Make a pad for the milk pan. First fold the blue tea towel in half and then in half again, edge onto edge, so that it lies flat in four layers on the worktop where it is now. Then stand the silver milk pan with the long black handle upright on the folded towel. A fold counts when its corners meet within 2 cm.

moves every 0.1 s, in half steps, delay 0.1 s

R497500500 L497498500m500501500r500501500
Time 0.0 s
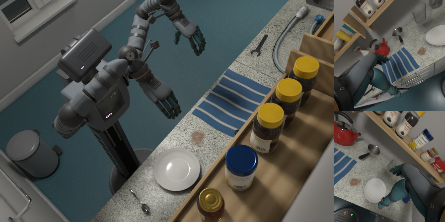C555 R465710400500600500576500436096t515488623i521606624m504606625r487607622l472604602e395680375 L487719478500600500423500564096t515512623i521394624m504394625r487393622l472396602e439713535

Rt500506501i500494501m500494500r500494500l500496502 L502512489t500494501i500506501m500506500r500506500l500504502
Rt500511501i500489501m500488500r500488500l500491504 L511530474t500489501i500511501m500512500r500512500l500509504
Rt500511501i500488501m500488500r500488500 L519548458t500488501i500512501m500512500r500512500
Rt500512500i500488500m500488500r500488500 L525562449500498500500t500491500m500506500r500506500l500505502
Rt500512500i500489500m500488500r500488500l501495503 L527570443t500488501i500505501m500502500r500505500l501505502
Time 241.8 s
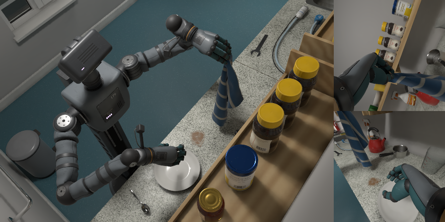C555 R467760384515577562597500476040t515519624i521575625m504574625r487576622l472577609e374741335 L520696434573567489468548582000t514462625i522448626m504451626r487453622l472451609e485727497

hold
hold
hold
hold
R509498508512506496500t500495500i500505500m500505500r500504500l500505500 L494500499500506500500
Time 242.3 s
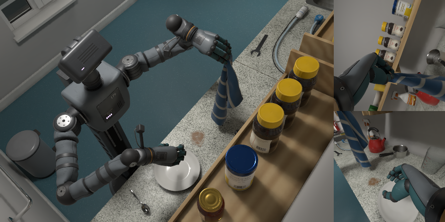C555 R467760384515577562597500476040t515519624i521575625m504574625r487576622l472577609e374741335 L520696434573567489468548582000t514462625i522448626m504451626r487453622l472451609e485727497

R521498515523514491500 L493500500500514500500
R526498518526518488500 L491498502500522500500
R527498520527518490500 L488498501500528500500e489508526
R527500520527518490500 L487498502500532500500
R526500518526518491500 L487500502500534500500
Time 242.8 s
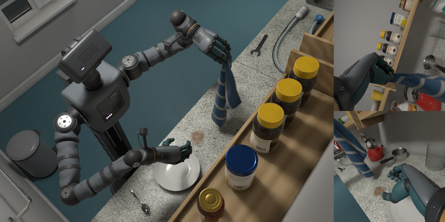C555 R474759389531560574593499462050t515515624i521579625m504579625r487579622l472582609e376746336 L519696433570567476484548586000t514462625i522448626m504451625r487453622l472451609e484729501

R523498518523514491500 L488500501500536500500
R516498515520512490500 L488498501500536500500
R508498507514508495500 L487498500500534500500
R500498503 L487498500500534500500
L487500500500536500500
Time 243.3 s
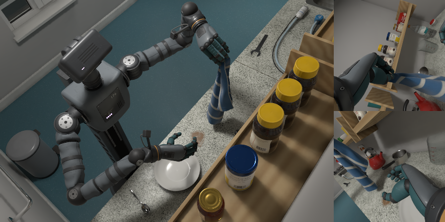C555 R480758392543544579588500452050t515515624i521579625m504579625r487579622l472582609e378753338 L516696433558567454513548587000t514462625i522448626m504451625r487453622l472451609e482731505

L487500500500536500500m501512494
L489498498499534498500
L489498498500534500500
L490500500500536500500
L489500498500536500500
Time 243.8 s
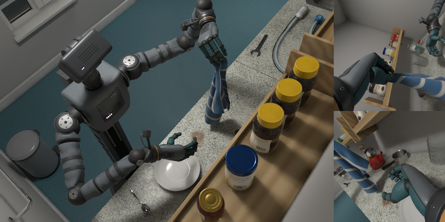C555 R480759392542544579588500452050t515515624i521579625m504579625r487579622l472582609e378753338 L513696432539567437542548577000t514462625i522448626m503452625r487453622l472451609e485732500

L489498498502534499500
L489498498502534499500
L489500498500530500500
L489500498500526500500
L492498499500524500500
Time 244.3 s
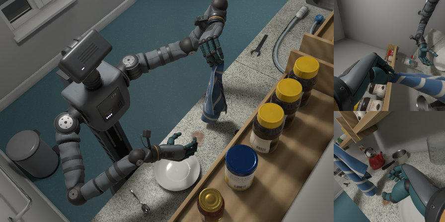C555 R480759392543545579588500452050t515515624i521579625m504579625r487579622l472582609e378753338 L510696432517567428564548560000t514462625i522448626m503452626r487453622l472451609e488729490

L492498499500520500500
L492500499502516499500
L494500499502512499500
L494498499500506500500
hold
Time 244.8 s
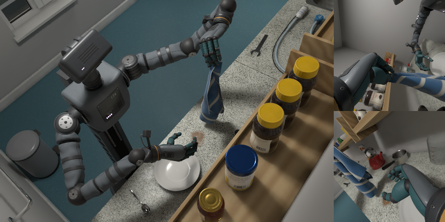C555 R480758392542545579588500452050t515515624i521579625m504579625r487579622l472582609e378753338 L509696431506567426573548549000t514462625i522448626m503452626r487453622l472451609e489725484

hold
hold
hold
hold
hold
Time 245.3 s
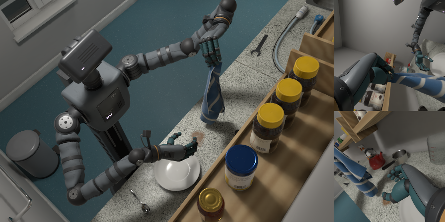C555 R480758392542545579588500452050t515515624i521579625m504579625r487579622l472582609e378753338 L509696431505567426573548549000t514462625i522448626m503452626r487453622l472451609e489725484

hold
hold
hold
hold
hold
hold
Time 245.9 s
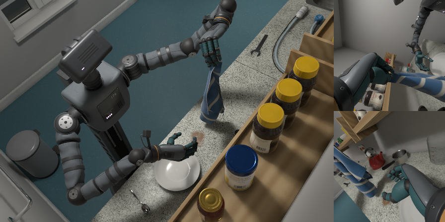C555 R480758392542545579588500452050t515515624i521579625m504579625r487579622l472582609e378753338 L509696431505567426572548549000t514462625i522448626m503452626r487453622l472451609e489725484

hold
R512504513t500504500i500498500m500498500r500497500l500498500 L490500503
R529510526500498500500t500506500i500495500m500495500r500495500l500496500 L482500506
R535512531r500495500 L480500507
R535510531500498497500t500504500i500496500m500495500r500496500l500496500 L478498507
